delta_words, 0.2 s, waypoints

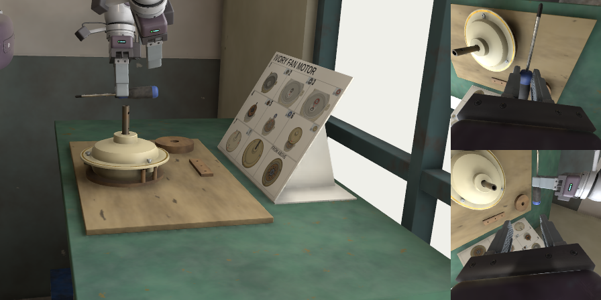R -145 141 1214, -4 73 68, -36 -65 68, 55. L -226 259 1364, 8 96 -28, -22 29 93, 24. Base. Camera 1238, 2 27 96, 100 -6 0

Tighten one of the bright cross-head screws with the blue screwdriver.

R right 0 L right 14 up 12 near 13 tipnear 2 cw 17 tipright 9 close 24
